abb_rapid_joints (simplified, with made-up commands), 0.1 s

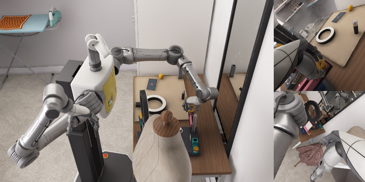R joints 124 146 -65 124 -46 113 159, 129 -427 570, -3 -22 -97, 76 63 -17, 104, tips 9 -10 133, 25 112 135, 7 113 135, -11 113 131. L joints 77 40 -84 80 113 -102 -140, 599 205 152, -1 -1 -100, 97 -24 -1, 35, tips 14 -25 134, 26 -76 135, 7 -76 135, -11 -43 71. Torso joints 788. Base. Camera 588 -1190 1515, -19 73 -65, 98 22 -4
T_ROB_R: MoveAbsJ [124.2,145.6,-65.0,124.4,-45.9,113.5,158.6], v10, fine, tool0;
T_ROB_R: g_MoveTo 103.7;
T_ROB_R: Set_thumb [8.8,-10.0,133.0];
T_ROB_R: Set_index [24.9,112.3,134.9];
T_ROB_R: Set_middle [6.5,112.7,135.3];
T_ROB_R: Set_ring [-11.4,113.1,131.3];
T_ROB_L: MoveAbsJ [77.3,39.9,-84.5,80.1,112.8,-102.3,-139.6], v10, fine, tool0;
T_ROB_L: g_MoveTo 35.0;
T_ROB_L: Set_thumb [14.4,-24.8,133.8];
T_ROB_L: Set_index [25.8,-75.7,135.2];
T_ROB_L: Set_middle [6.6,-76.3,135.2];
T_ROB_L: Set_ring [-10.5,-43.4,70.9];
Set_torso [787.8];
Set_base [0.0,0.0,0.0];

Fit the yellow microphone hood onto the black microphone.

T_ROB_R: Set_thumb [8.8,-9.9,133.1];
T_ROB_R: Set_index [24.9,112.2,134.9];
T_ROB_R: Set_middle [6.5,112.7,135.4];
T_ROB_R: Set_ring [-11.4,113.0,131.4];
T_ROB_L: MoveAbsJ [77.3,39.8,-84.5,79.7,112.7,-102.4,-139.8], v20, fine, tool0;
T_ROB_L: g_MoveTo 34.7;
T_ROB_L: Set_thumb [14.2,-24.9,133.8];
T_ROB_L: Set_index [25.8,-75.6,135.3];
T_ROB_L: Set_middle [6.6,-76.3,135.3];
T_ROB_L: Set_ring [-10.6,-43.9,71.1];
Set_base [0.0,-0.1,0.0];
